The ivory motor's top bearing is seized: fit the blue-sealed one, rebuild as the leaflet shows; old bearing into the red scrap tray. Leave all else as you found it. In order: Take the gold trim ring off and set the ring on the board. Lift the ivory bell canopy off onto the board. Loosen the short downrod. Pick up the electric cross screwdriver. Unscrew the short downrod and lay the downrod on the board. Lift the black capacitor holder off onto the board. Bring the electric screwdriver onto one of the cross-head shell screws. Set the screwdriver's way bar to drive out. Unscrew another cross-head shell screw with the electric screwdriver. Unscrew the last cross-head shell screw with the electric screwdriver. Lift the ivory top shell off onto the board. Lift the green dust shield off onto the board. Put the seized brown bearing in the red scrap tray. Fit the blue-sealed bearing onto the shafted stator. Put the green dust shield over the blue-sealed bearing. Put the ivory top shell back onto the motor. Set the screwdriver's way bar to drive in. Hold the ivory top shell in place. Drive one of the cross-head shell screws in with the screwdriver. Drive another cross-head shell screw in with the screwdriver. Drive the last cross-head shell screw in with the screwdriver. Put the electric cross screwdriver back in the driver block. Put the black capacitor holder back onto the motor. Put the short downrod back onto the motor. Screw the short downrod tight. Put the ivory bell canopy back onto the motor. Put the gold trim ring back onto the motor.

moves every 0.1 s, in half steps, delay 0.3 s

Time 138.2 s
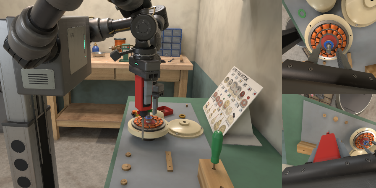C518 R501563425500600500453500588042e471476374 L508598490500600500584500446045e516505545

L457518580501520502497
L451532590501522502500
L448538593501522502500
L450542592500522500500
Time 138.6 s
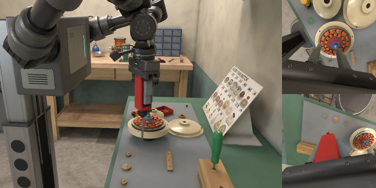C518 R501563425501600500453500588042e471476374 L503591499501600500580499440045e515496552

L457558575500518500500
L474582547500512500500
L488598521e513588500
L496600506
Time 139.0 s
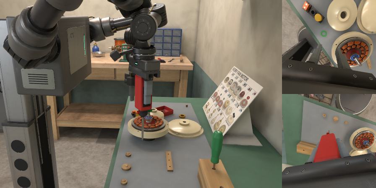C518 R501563426501600500453500588042e471476374 L493599518501600499569499428042e517502565

L498582501
L498558501
L498530501
L500512500
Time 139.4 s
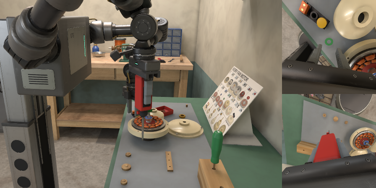C518 R501563425501600500453500588042e471476374 L490620522500600500567500426042e520523567

L500502500
hold
hold
L500510500
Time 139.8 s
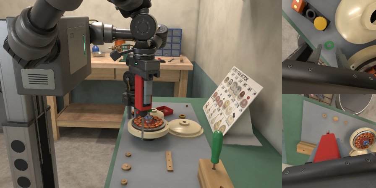C518 R501563426501600500453500588042e471476374 L490624522500600500567500426042e520527567

L500522500
L500528500
L500524500
L500516500
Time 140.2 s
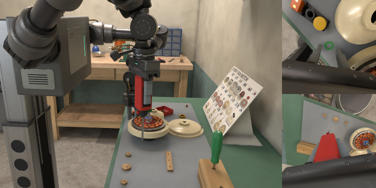C518 R501563426501600500453500588042e471476374 L490627522500600500567500426042e520529567

hold
hold
L500498500500500500479
hold
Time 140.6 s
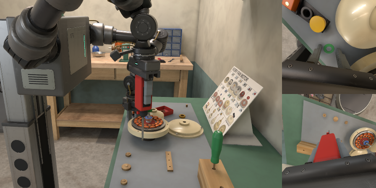C518 R501563425501600500453500588042e471476374 L491630522500600500567500426042e520532567

hold
L498500501
hold
hold
hold
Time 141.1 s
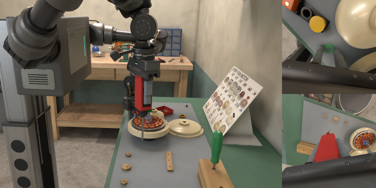C518 R501563425501600500453500588042e471476374 L491630522500600500567500426030e520532567

L500490500
L500476500
L500452500
Re499498498 L500432500e501432497
L504412494
L507408483501496502500
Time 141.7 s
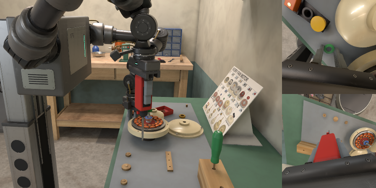C518 R501563426501600500453500588042e471476374 L491628522500600500567500426030e520530567

L520416463501490502500
L532428444500486500500
L538436429500484500500
L539440427500482500500
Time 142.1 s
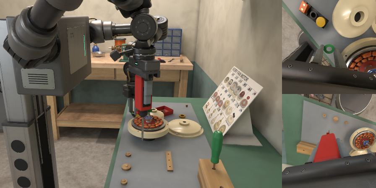C518 R501563426501600500453500588042e471476374 L491612520500600500568500426030e519515567

L539442427500482500500
L540442428500482500500e485456452
L537448435500482500500e484460454
L531454442499484498500
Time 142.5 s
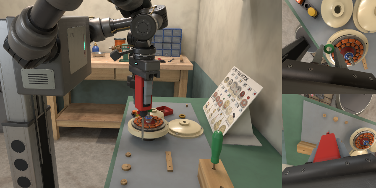C518 R501563425501600500453500588042e471476374 L500596506500600500577500436030e517501557

L521468458499490498500
L513478473499494498500
L505490488
hold
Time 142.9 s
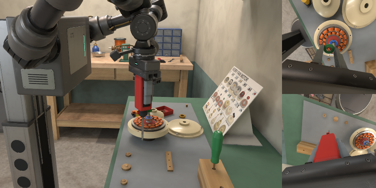C518 R501563425501600500453500588042e471476374 L506587494500600500583500444030e514495550

L501500502
hold
L500502500
L500512500
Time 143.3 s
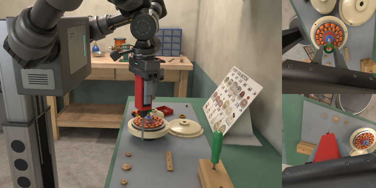C518 R501563425501600500453500588042e471476374 L508584490500600500585500447030e513493547

L500524500
L500538500
L500548500
L501542502
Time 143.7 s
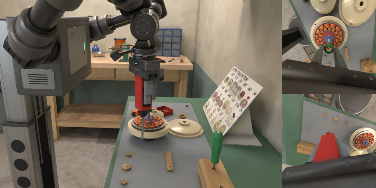C518 R501563425501600500453500588042e471476374 L508585490501600500584500446030e514494547

L501530502
L499526503
L498528501
L498536501
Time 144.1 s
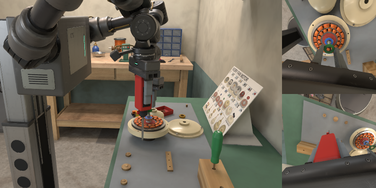C518 R501563425501600500453500588042e471476374 L508593490500600500584500446030e515500546

L500544500
L500538500
L500524500
L498510501
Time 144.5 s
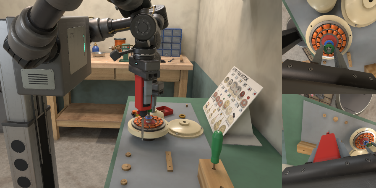C518 R501563426501600500453500588042e471476374 L508600490500600500584500446030e516505545

L498504501
hold
hold
L500500500500500500512
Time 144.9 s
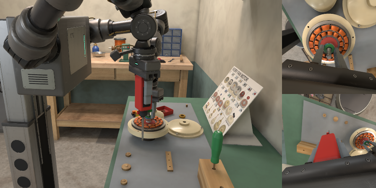C518 R501563425501600500453500588042e471476374 L508605490500600500584500446030e517510544

hold
hold
hold
L500496500
L500488500
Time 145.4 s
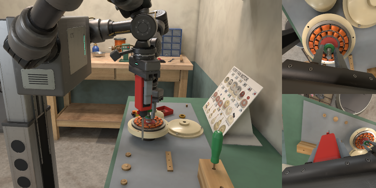C518 R501563425501600500453500588042e471476374 L508606490500600500584500446036e517510544

L500474500e496476500
L498450501e493456508
L499432503e490446512
L508432507
